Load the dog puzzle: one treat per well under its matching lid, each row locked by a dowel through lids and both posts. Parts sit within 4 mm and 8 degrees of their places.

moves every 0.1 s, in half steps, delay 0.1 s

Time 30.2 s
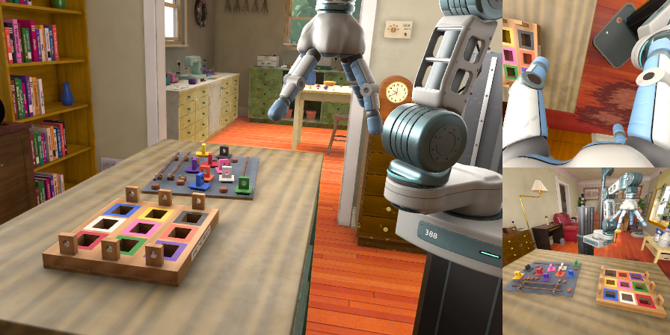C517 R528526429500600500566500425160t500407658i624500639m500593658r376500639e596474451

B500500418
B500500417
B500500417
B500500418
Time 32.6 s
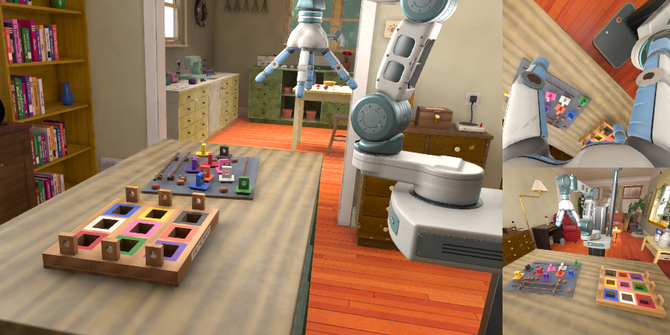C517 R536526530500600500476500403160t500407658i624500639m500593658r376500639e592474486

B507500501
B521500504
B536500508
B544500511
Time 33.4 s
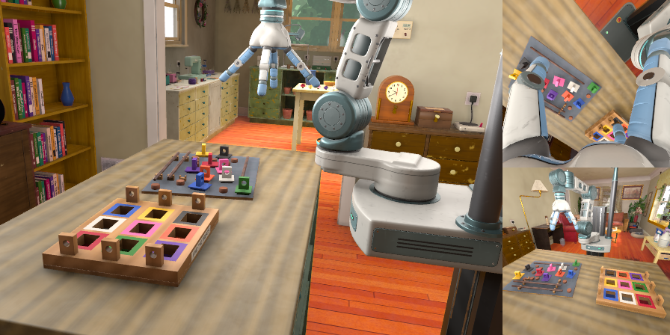C517 R511527532500600500479500402160t500407658i624500639m500593658r376500639e569474490

hold
hold
hold
hold
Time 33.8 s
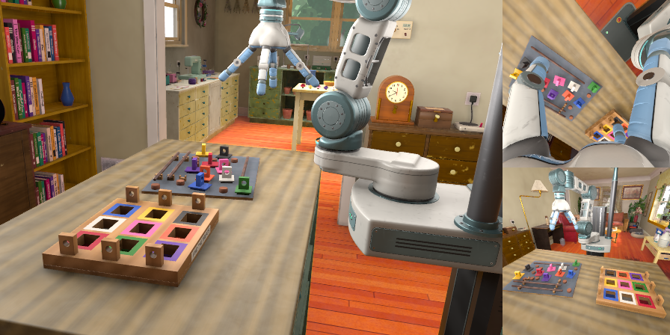C517 R511526532500600500479500402160t500407658i624500639m500593658r376500639e569474490

hold
R492512493500498500500t500507500m500493500
R481528484500494500500t500512500m500488500
R467548473500490500500t500511500
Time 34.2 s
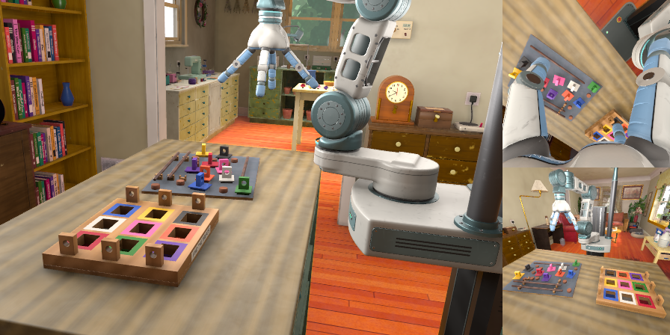C517 R510529530500600500481500402155t500413658i624500639m500587658r376500639e569474490

R456564464500486500500t500511499m500489499
R449576457500484500500t500511500m500489500
R446582454500482500500t500511500m500489500
R444584453501482503500t500512500m500488500
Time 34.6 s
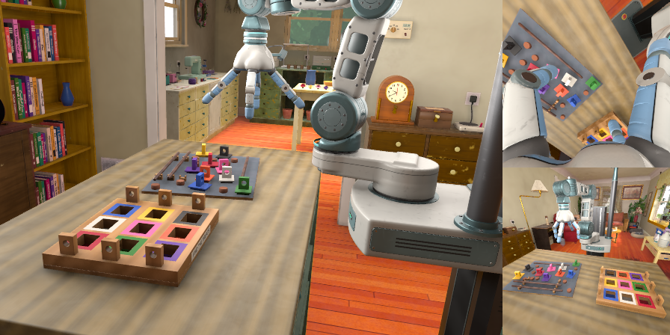C517 R499545522501600500493500400127t500427658i624500638m500574658r376500639e563473491

R443586454501482503500t500512500m500489500
R447590456499482502500t500511500m500489500
R454592461499484502500t500512500m500489500
R465590472501490503500t500512500m500489500
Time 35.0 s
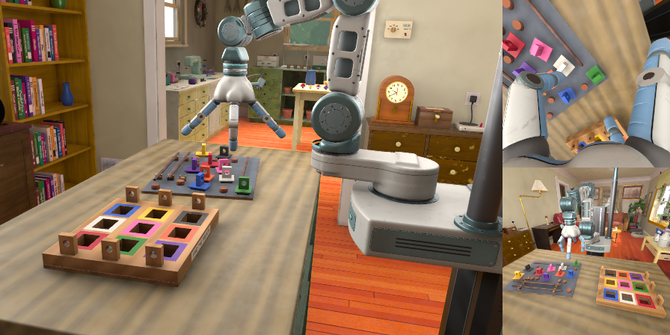C517 R488564512501600500506500400100t500442658i624500638m500561658r376500638e551472493

R478584482501494503500t500512500m500489500
R491566492t500512500m500488500
R497544498t500512500m500488500
R500522500t500512500m500487500
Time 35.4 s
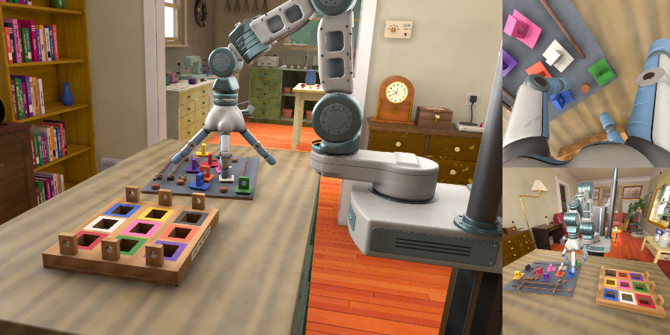C517 R485578510500600500508500400072t500457658i624500638m500548658r376500638e542472494

Rt500513500m500487500
Rt500513500m500487500
Rt500513500m500487500
Rt500513500m500487500
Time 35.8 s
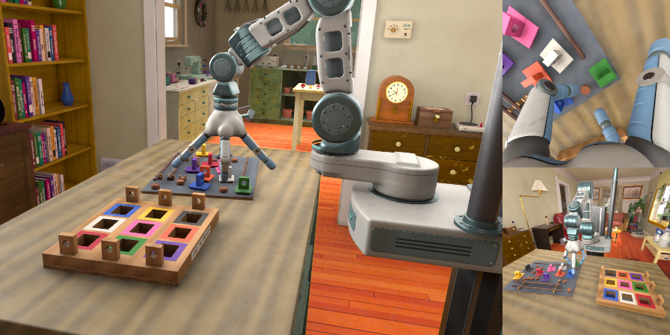C517 R485579510500600500508500400041t500473658i624500638m500533658r376500638e542472495

Rm500487500
Rt500506500m500487500
Rt500505498m500493497
Rt500514493i498500502m500482490r502500502
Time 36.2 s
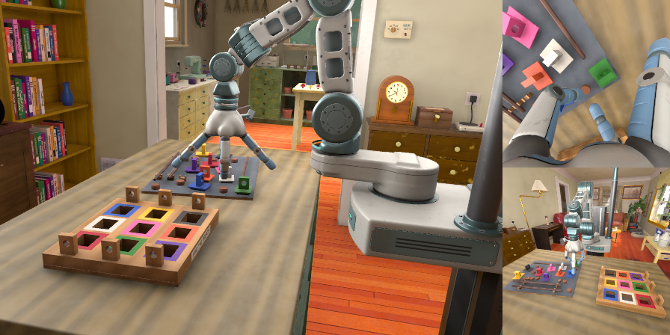C517 R485579510500600500508500400017t500483658i624500638m500519658r376500638e542472495

R500508500t500505498i499500500m500492497r501500500
R499524502t500507496i497500503m500487494r503500503
R499536502t500504498i494500505m500491496r506500505
R499538502t500495503i501500499m500507504r499500499
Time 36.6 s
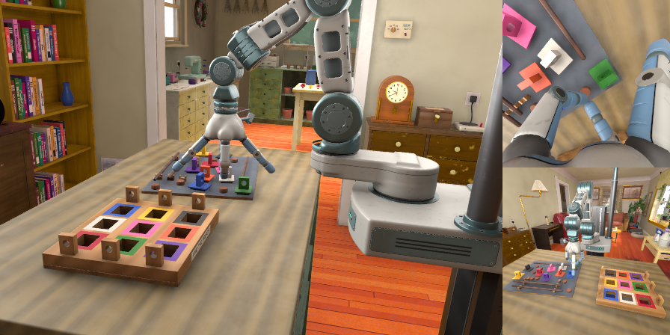C517 R485584510500600500508500400000t500491653i621500641m500507652r379500641e539473496

R500528500i503500497m500508504r497500497
R500514500t500493503m500507504
Rt500496502m500505503
Rt500498501
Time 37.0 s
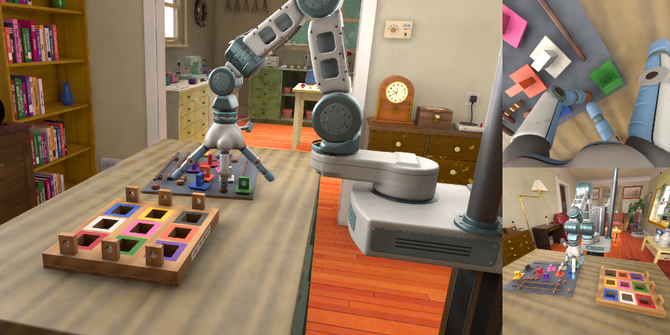C517 R485588510500600500508500400012t500484657i624500638m500515656r376500638e536473496

Rt500504501m500498502
Rt500505500
Rt500506500m500495500
Rt500506500m500494500
Rt500506500m500494500
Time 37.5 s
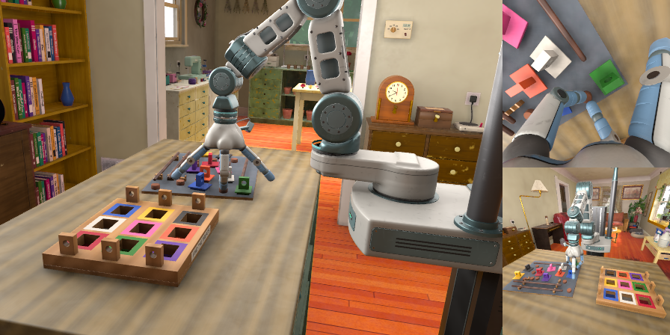C517 R485588510500600500508500400004t500489658i624500638m500512658r376500638e536473496

Rm500494500
Rt500503498i499500501m500495497r501500501
Rt500504496i495500505m500494495r505500505
Ri493500506r507500506
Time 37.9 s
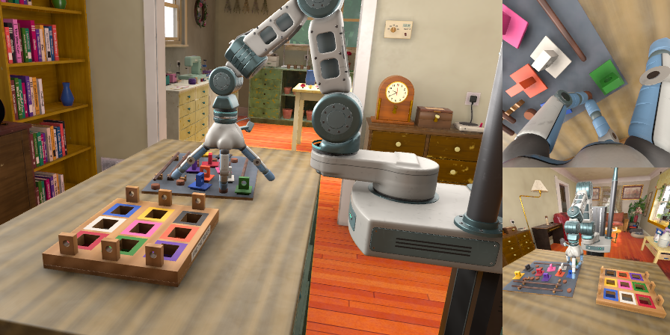C517 R485587510500600500508500400000t500491659i623500638m500511659r377500638e536473496

hold
Rt500504498i495500504r505500504
R500492500i494500504r506500504
R500476500500498500500i494500504r506500504
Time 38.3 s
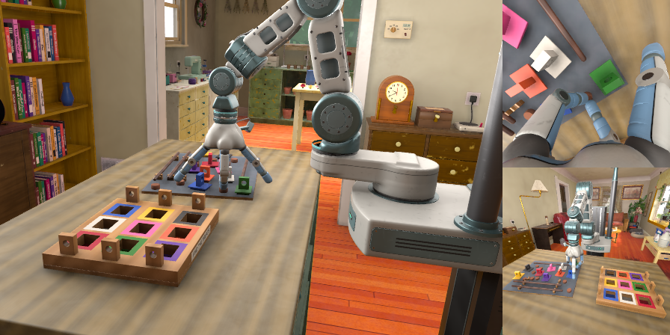C517 R485587510500600500508500400000t500491657i616500645m500511658r384500645e537473496

R495458492
R486440477500498500500i496500503r504500503
R470438456500496500500
R457448435501492498500
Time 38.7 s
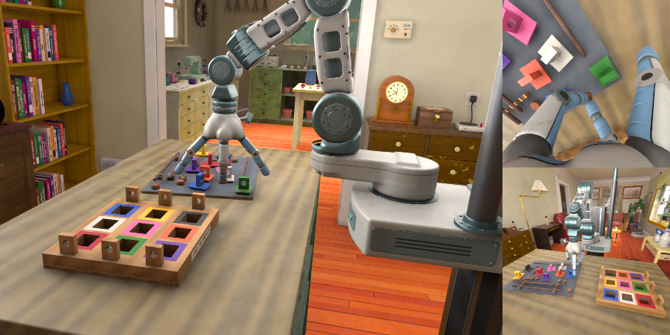C517 R483577507499600500510500400000t500492657i611500648m500510657r389500649e542472493

R447466421501490498500
R440482413498490499500
R440492410497490501500
R441498411500490500500
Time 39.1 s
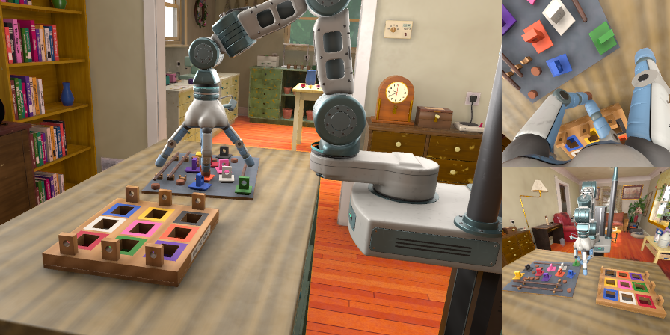C517 R471571490500600500517500401000t500492657i609500650m500510657r391500650e534473486

R441500411500490500500
R441500411499490502500
R440500413499490502500
R441500411499488502500
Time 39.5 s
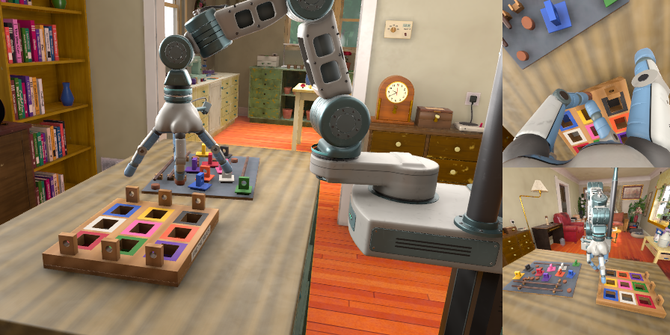C517 R459571471500600500524500403000t500492657i609500650m500510657r391500650e523477477

R440502410499488502500
R441500411499490502500
R441500411499490502500
R441500411499490502500
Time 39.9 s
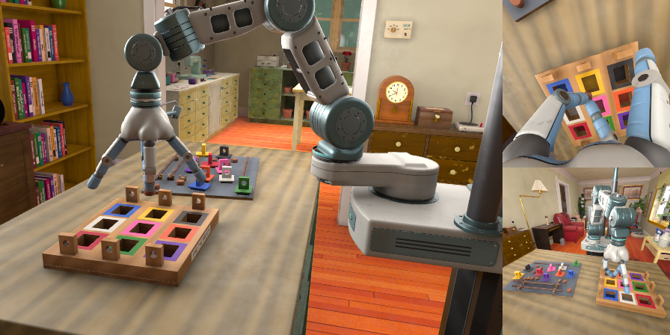C517 R446571452501600500531500405000t500492657i609500650m500510657r391500650e511485467

R440502413500490500500
R439506412499490502500
R444518418499490502500
R452530432499492502500
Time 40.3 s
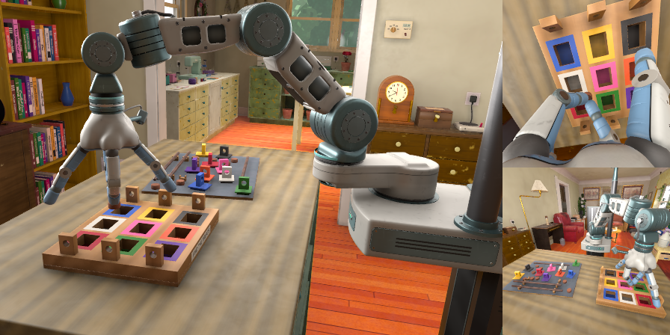C517 R433572433501600500539500408000t500492657i609500650m500510657r391500650e499500455

R465536453
R482534475501498503500
R493524491
hold
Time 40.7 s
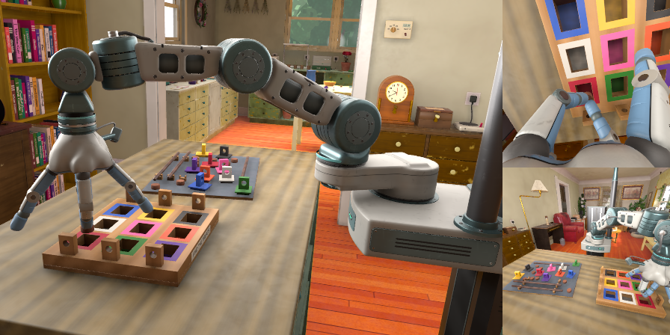C517 R428579424501600501541500409000t500492657i609500650m500510657r391500650e495510449

R497502501499500502500
hold
hold
R499512502
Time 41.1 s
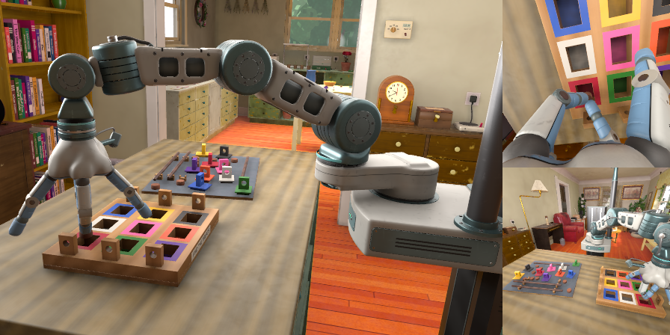C517 R427580424500600500542500409000t500492657i609500650m500510657r391500650e495510449

R496528502
R497534501
R500530500
R500518500t500501499i504500497m500496498r496500497
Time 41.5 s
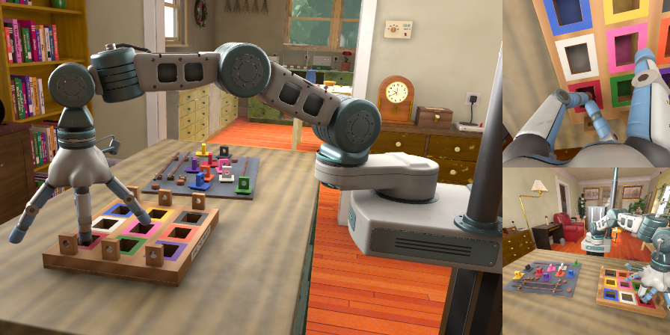C517 R427585425500600500542500409000t500492657i609500650m500510657r391500650e494512449

Rt500498500i510500492m500499499r490500492
Rt500496500i513500490m500502500r487500490
Ri511500491r489500491
Ri507500494r493500494
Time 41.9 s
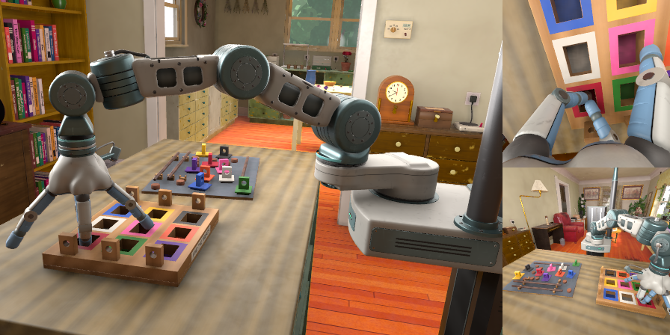C517 R427587425500600500542500409002t500489657i619500642m500511657r381500642e494512449

hold
hold
R501484503t500496500m500504500
R502466508
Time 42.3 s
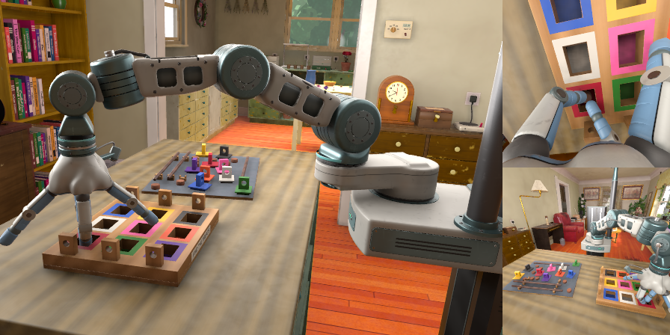C517 R427587425500600500542500409006t500488657i624500638m500512657r376500638e494512450

R505448526500506500500
R508444549498512499500
R511454579498518499500
R514472602500522500500
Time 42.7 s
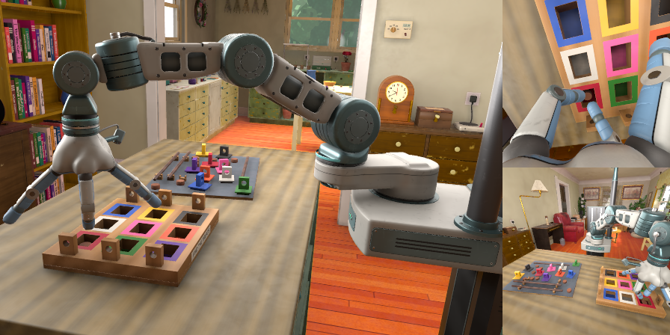C517 R428576432500600500536500407013t500484657i624500638m500516657r376500638e497503456

R517486608500524500500e524448554
R517496608500526500500
R517500608501526498500
R517500612501524498500
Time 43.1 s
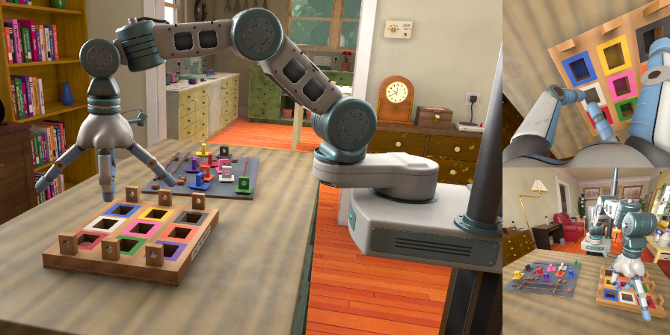C517 R432574455499600500519500402013t500484657i624500638m500516657r376500638e502493468

R517500612500524500500
R516498610500526500500
R517498608501526498500
R516500610501524498500
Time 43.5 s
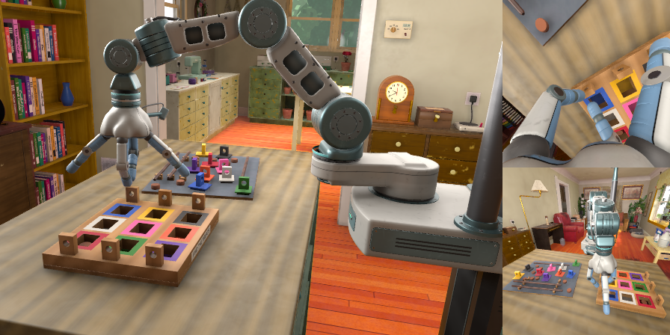C517 R435574478500600499500499400013t500484657i624500638m500516657r376500638e505489481

R517502608500524500500
R515502607500524500500
R514508597500522500500
R511516583500520500500
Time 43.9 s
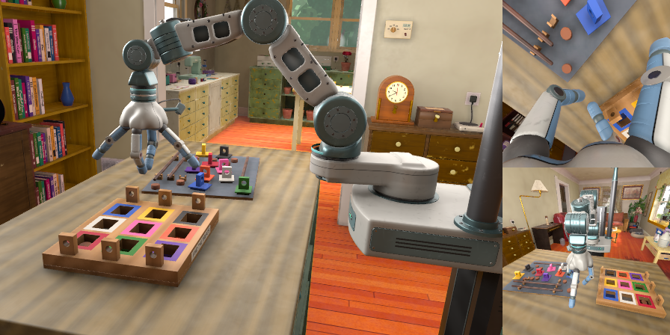C517 R439574501500600499482499402013t500484657i624500638m500516657r376500638e507488492

R508524554500512500500
R504526528503506499500
R502518508
R500506500500500500500
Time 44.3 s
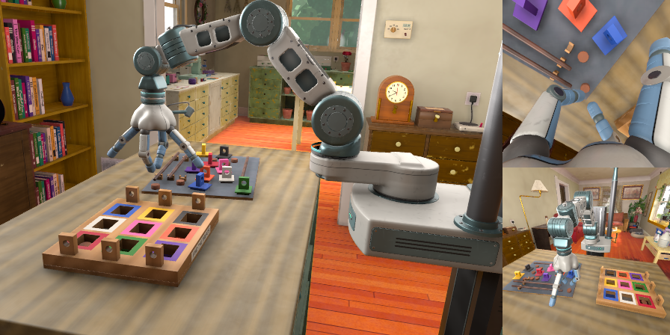C517 R440579512500600500474500403013t500484657i624500638m500516657r376500638e506490496

hold
hold
R500516500
R502534501
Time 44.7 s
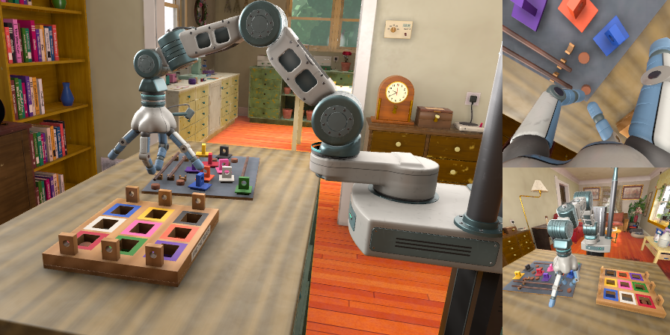C517 R440580512500600500474500403013t500484657i624500638m500516657r376500638e506490496

R501540503
R500534500
R500520500
hold
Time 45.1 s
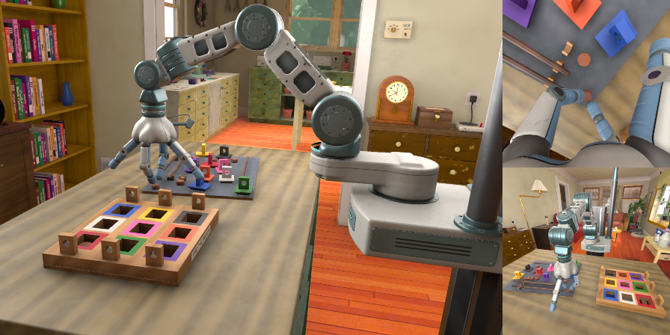C517 R440587512500600500474500403013t500484657i624500638m500516657r376500638e504492497

R500500500
R500500500t500504500m500495500
hold
Rt500504500
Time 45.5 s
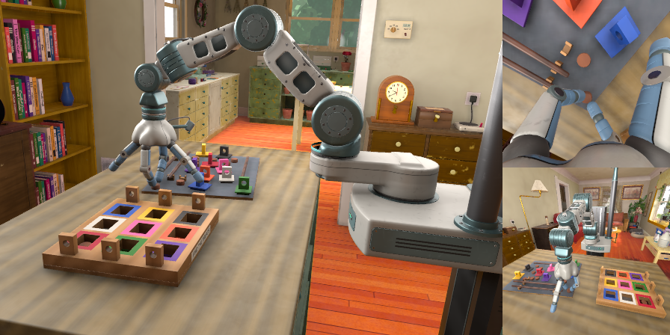C517 R440588512500600500474500403007t500487657i624500638m500513657r376500638e504492497

Rt500504500m500495500
Rt500504500m500495500
Rt500504500m500495500
Rt500501499m500497498
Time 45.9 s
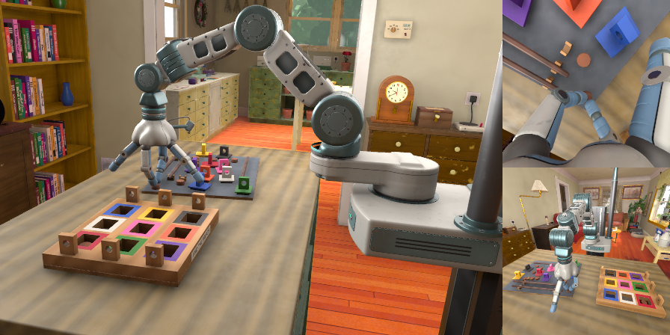C517 R440587512500600500474500403001t500490658i624500638m500510659r376500638e504492497

Rt500503498i497500503m500494496r503500503
Ri495500504r505500504
Ri494500505r506500505
Ri493500505r507500505
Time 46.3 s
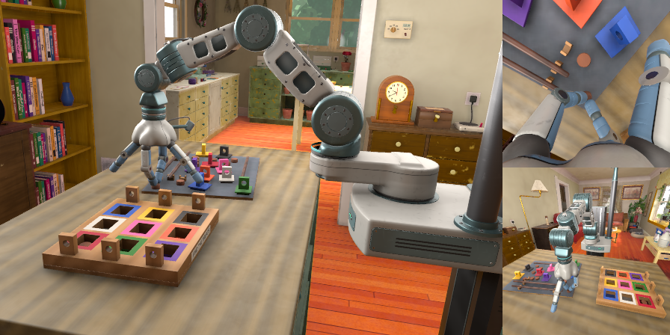C517 R440588512500600500474500403001t500489657i620500641m500509657r380500641e504492497

R500498500
R500484500i495500504r505500504
R500468496500502500500
R501448482500504500500
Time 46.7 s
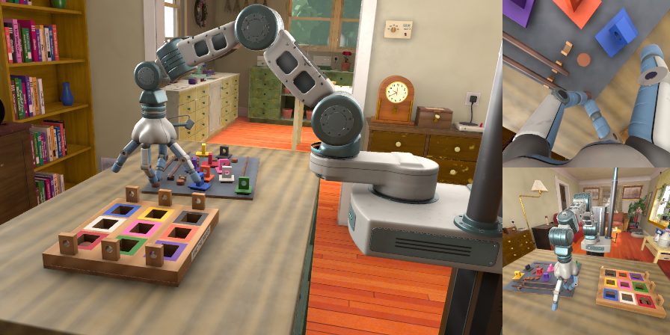C517 R440584512500600500474500404000t500489657i614500646m500509657r386500646e505491496

R504436463500508500500i496500503r504500503
R506440436500514500500
R507456414501520498500i496500503r504500503
R507474399501522498500
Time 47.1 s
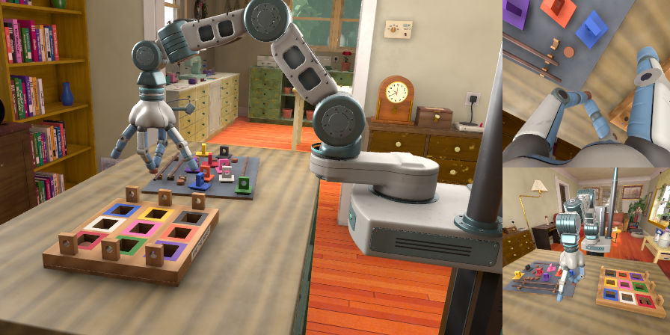C517 R441572499500600500464500407000t500490657i611500648m500509657r389500648e509486489

R506486396500524500500
R507494395500524500500
R507498395500524500500
R505500394498524499500e505500438
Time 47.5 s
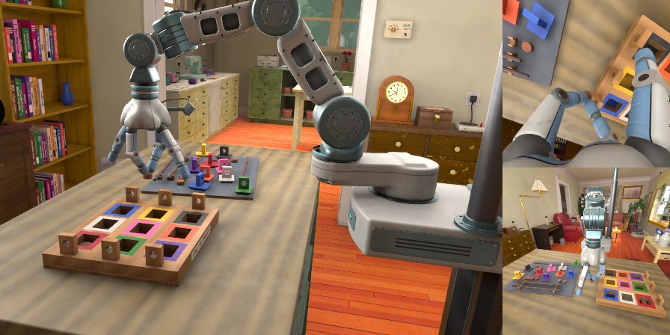C517 R442571477500600501448500414000t500490657i609500650m500509657r391500650e512484476

R507502395498524499500e504502439
R508502393500524500500
R507500395500524500500
R507498395500524500500
